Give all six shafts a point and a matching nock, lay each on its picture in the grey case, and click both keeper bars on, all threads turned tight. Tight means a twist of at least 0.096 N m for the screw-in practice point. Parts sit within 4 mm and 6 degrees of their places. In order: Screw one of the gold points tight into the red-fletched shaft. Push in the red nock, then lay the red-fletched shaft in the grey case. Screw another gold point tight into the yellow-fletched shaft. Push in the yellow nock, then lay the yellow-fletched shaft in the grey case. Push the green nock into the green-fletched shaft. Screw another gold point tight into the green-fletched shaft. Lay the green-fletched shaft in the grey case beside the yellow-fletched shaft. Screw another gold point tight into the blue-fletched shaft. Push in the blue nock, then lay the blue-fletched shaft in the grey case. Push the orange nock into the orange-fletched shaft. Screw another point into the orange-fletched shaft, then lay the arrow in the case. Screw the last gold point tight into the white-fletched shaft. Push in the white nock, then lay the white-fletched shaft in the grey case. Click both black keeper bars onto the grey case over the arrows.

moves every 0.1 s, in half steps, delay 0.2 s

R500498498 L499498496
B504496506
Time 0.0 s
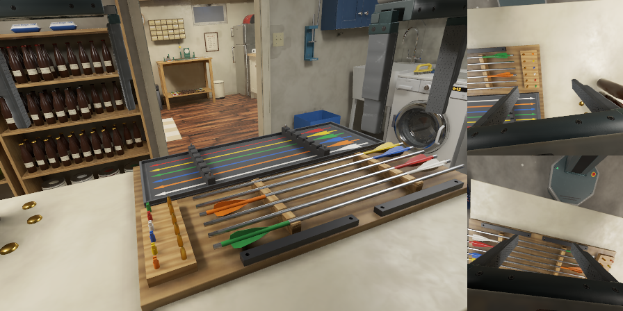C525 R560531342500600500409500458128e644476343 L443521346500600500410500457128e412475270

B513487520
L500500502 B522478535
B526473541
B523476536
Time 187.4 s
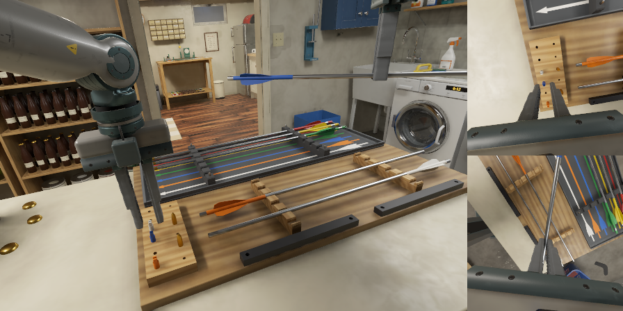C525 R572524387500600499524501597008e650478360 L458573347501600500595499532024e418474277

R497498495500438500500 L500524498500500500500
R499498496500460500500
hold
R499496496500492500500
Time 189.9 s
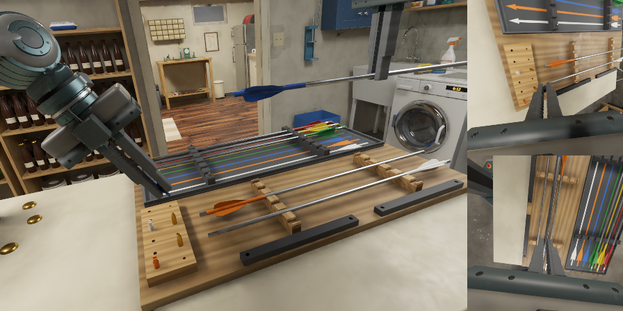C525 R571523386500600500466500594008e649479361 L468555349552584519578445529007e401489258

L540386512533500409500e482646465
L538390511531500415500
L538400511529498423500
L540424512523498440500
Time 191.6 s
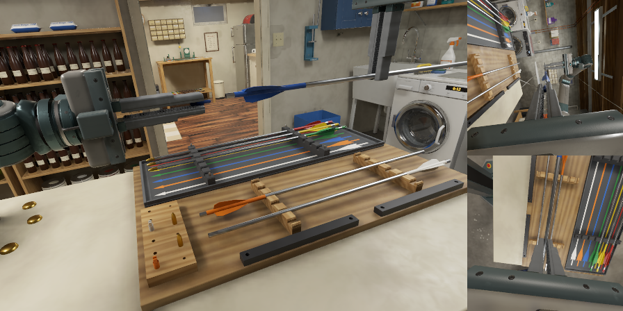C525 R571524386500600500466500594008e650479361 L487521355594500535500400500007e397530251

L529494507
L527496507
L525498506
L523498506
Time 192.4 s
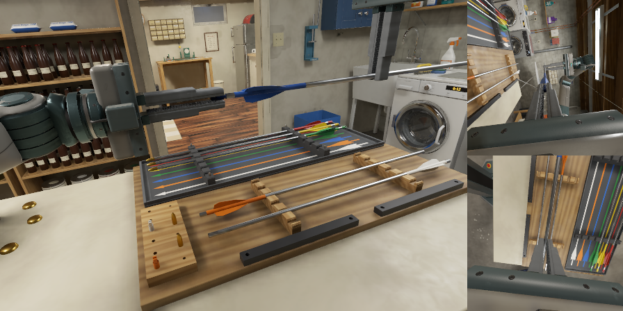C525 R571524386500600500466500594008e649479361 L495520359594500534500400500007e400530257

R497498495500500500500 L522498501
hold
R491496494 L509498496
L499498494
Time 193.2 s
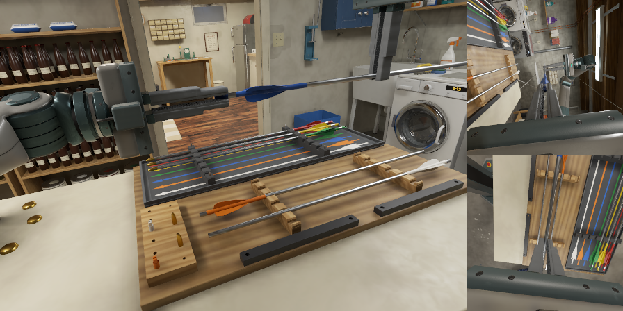C525 R572524386501600500466500594008e649479361 L496520359594500535500400500007e400530258

hold
hold
L497500497500500500512
hold
R506498499 L491500494
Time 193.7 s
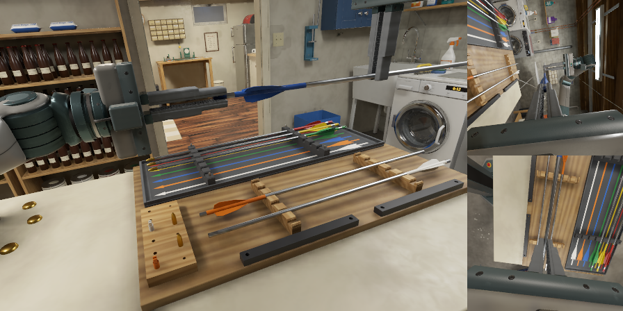C525 R571524386501600500466500594008e649479362 L496520359594500534500400500007e400530257

R510498502500502500500 L484500490500500502505
R514500512500512500500 L466510479497500512500
R513502522500526498500 L450524467491500527500
R504506534500548498500 L437552454481500553500
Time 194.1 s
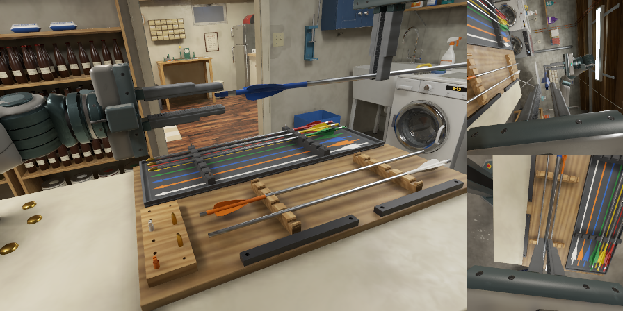C525 R572524387500600499467500594008e650480361 L494521358594501534501400501024e400530256

R492508548500568498500e477490511 L430576442473502578500
R482512557502586499500e466484514 L425600434466502595500
R475514562502596499500e458484519 L422614431462500606500e510306494
R468518564502602500500e452486521 L423624430458498611500e535310519
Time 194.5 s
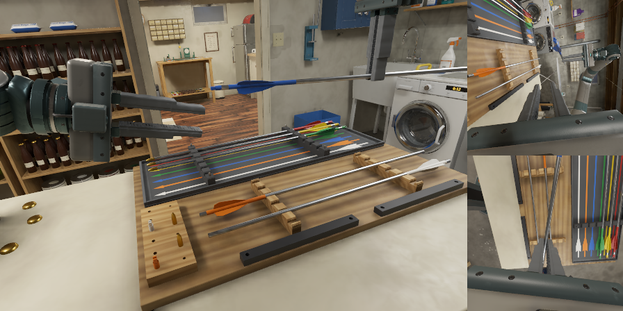C525 R573525393500600499495501600008e649480362 L485530351589533532531406511024e395515250

R463520567502606500500e445488524 L423628430459498616500e560318548
R459524566502608500500e440488525 L426630432460500614500e584340578
R455526565502608499500e436490527 L431626438461500610500e604364604
R451530564502608499500e432492526 L443602449467500591500e604400606
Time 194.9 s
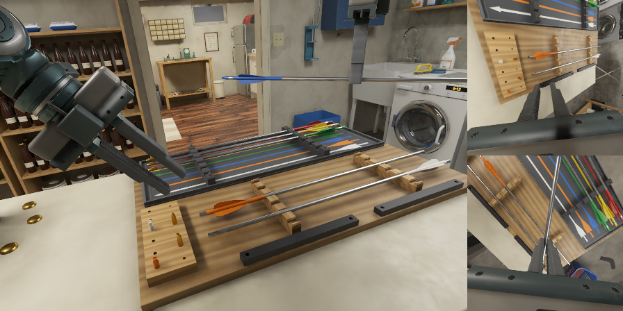C525 R567528404500600499552501586008e642477365 L473551340552584518578445529024e398485251

R449532564502608499500e427494527 L458576461477500568500e591436590
R446534561502608499500e424496525 L475544475486500542500
R441534558502608499500e420498524
R439536557502608499500
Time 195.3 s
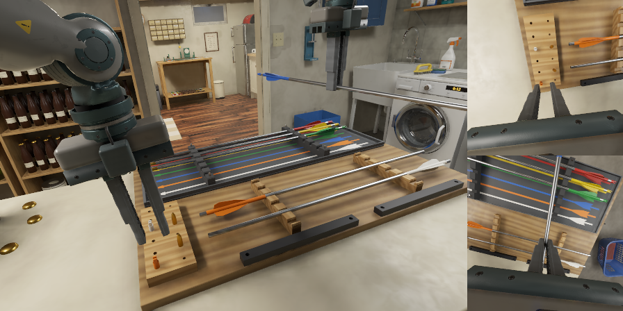C525 R560534416500600498592500539008e631475369 L464568332506600502594494535024e413466265

R435540556502608499500
R435544556502608499500
R431546555502610500500
R429548555502608500500
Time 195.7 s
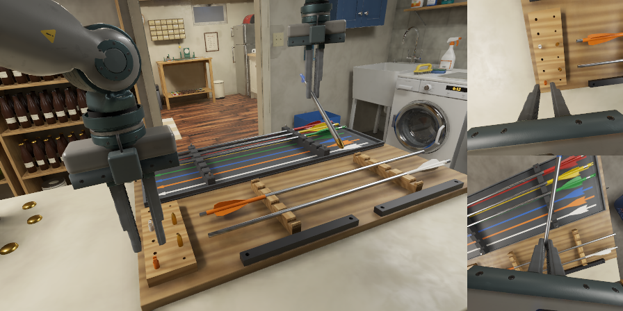C525 R549540426501600499597499477008e618475373 L463569331500600500594500535024e417464269

R426550552502606500500
R425556544502596499500
R426562533502582499500
R428572515502560500500
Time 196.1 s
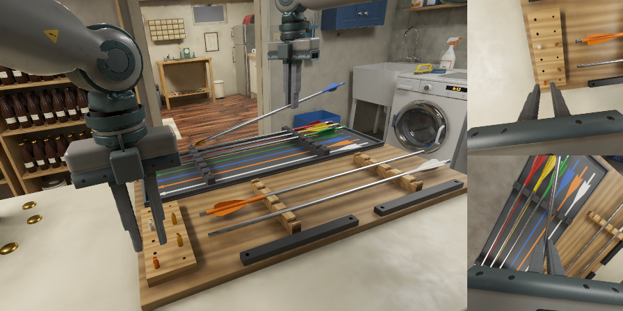C525 R538549435500600498565499424008e602479376 L463569331500600500594500535024e417464270

R434580500501538502500
R441584488501520502500e445544505
R452584484
R463578485
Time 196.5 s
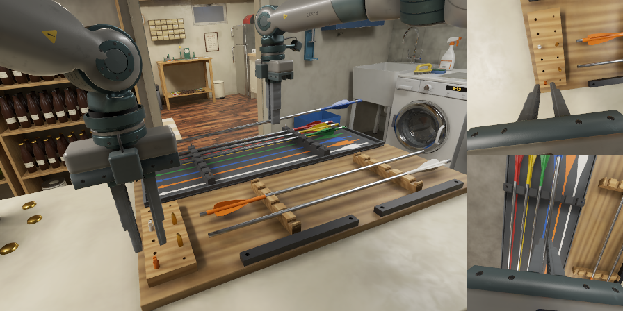C525 R526561439500600499536499407008e587486378 L463569331500600500594500535024e417464270

R476570488
R487558493
R495546495
R499534496
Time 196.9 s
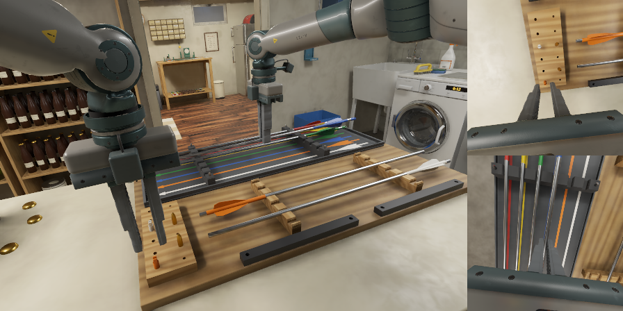C525 R520574437500600499534499406008e582492379 L463569331500600500594500535024e417464270

R499524496
R501516496
R501510496
hold
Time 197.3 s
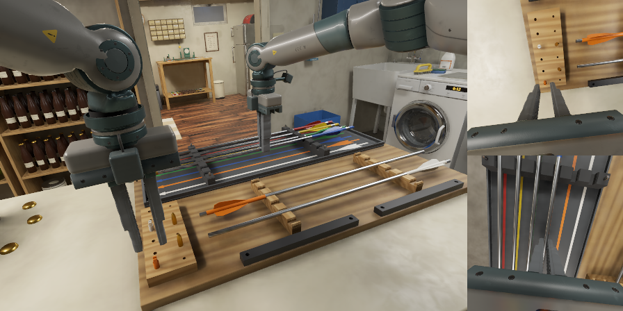C525 R520581437499600499534499406008e581495379 L463569331500600500594500535024e417464270

hold
hold
R500500498500500498510
hold
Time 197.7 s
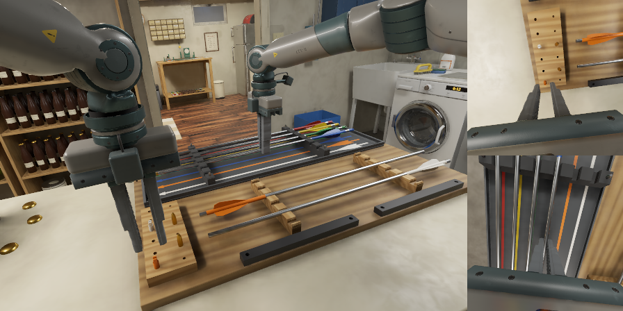C525 R520582436499600499534500406008e582496379 L463569331500600500594500535024e417464270

hold
hold
R501496496
R501490496
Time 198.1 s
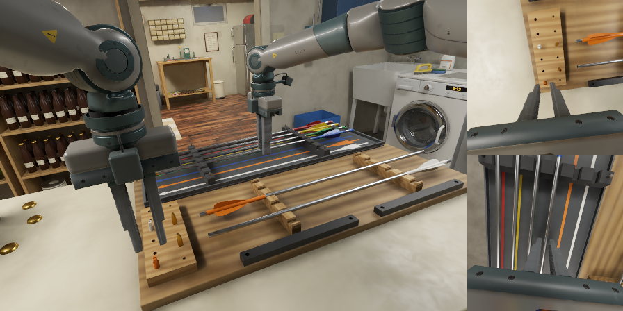C525 R520582437499600499534499406018e581497379 L463569331501600500594500535024e417464270

R501482496
R503464495
R504446491500500500505
R516432475
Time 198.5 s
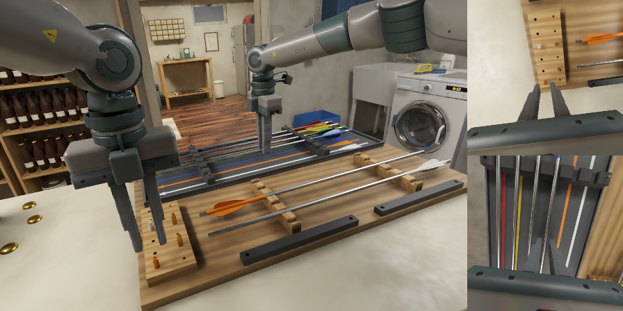C525 R520581437499600499534499406018e581496379 L463569331500600500594500535024e417464270

R529430456
R550440430
R567456405500500498500
R579474388e619452484
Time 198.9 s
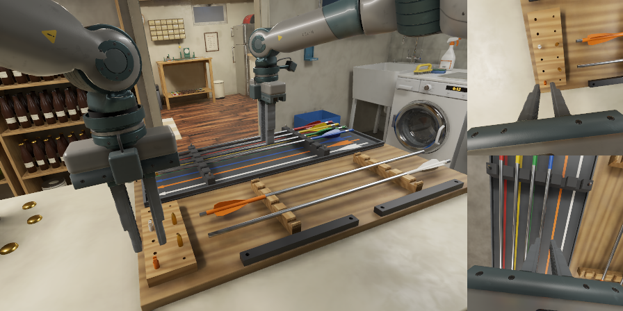C525 R523571433499600499534500406023e587490379 L463569331501600500594500535024e417464270

R583486378e618460480
R584498374
R584508374
R581518380
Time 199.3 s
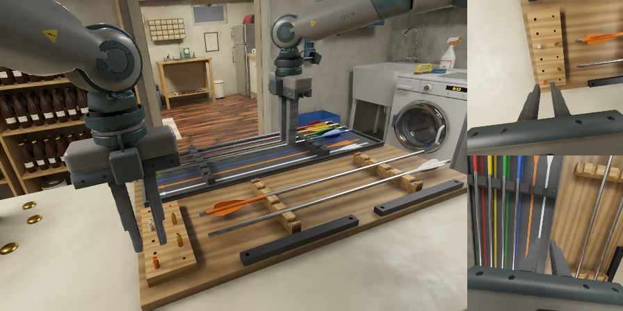C525 R535566415500600501534501406023e607481376 L463569331501600500594500535024e417464269

R575522389
R562522408
R546518431
R527510457
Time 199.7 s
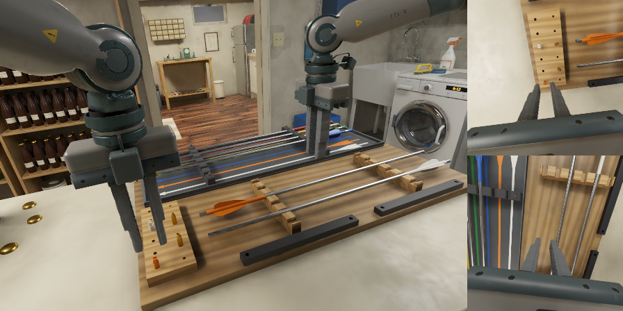C525 R548569396500600501534501406023e625479372 L463569331501600500594500535024e417464269

hold
hold
hold
hold
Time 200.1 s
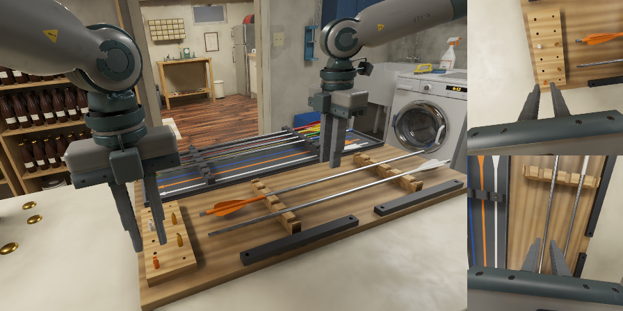C525 R553571390500600500534500406023e633481370 L463569331500600500594500535024e417464270

R499508498 L501508496
R499520498 L501520496
R499538498 L501538496
R498550500e493538513 L499550496
R498550500e493540513 L499552496501502502500
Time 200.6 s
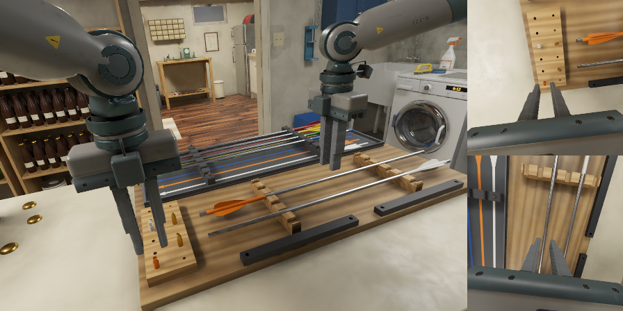C525 R553573390500600499534499406023e632482371 L464571331500600500594500535024e417465270

R498544500 L499544496
R499530498 L499528496
R499518496 L499518496500500500500
hold
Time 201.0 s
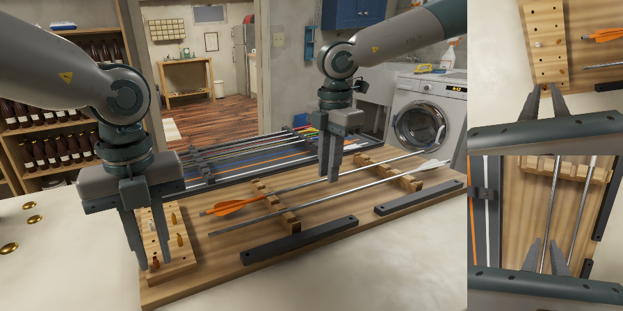C525 R553582390500600499534499406023e632487372 L463580331500600500594500534024e417469273

R499500496502500500477 L500504498500500500476
L500500498
R500498498
hold
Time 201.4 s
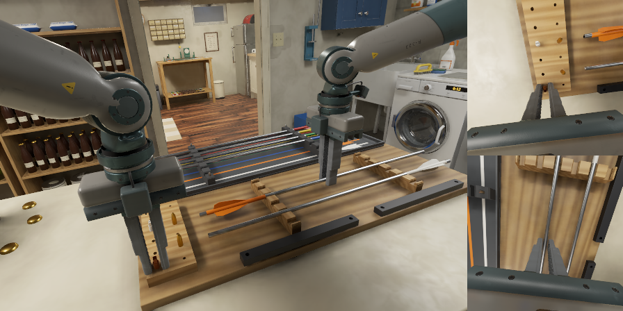C525 R552583390500600500534500406008e631488373 L463581331500600500594500534008e417471274

hold
R499492498 L499492498
R499484498 L499482498
R500468498 L500464498501500496500
R501450496 L504446501504500491500
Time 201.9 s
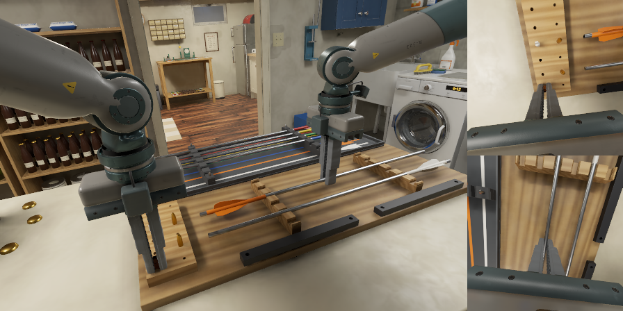C525 R552583390500600500534500406008e631488373 L463581331499600500594501534007e417471274

R505432495 L512430509508500475500
R510418492 L520416517514500458500
R518410492 L530408530521500439500
R525408492e526466480 L536404538527500424500e413580409
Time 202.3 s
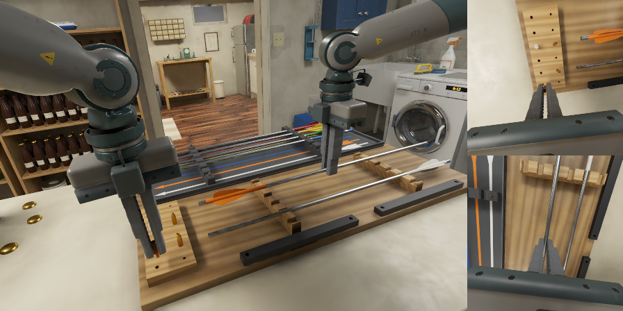C525 R553575390500600500534500406008e633486371 L465572332507600503594492534007e415469269

R529408493e528466478 L539400543531500415500
R533408492 L539396544532500411500
R533410490 L536392546533498409500
R535410490 L534390545533498407500
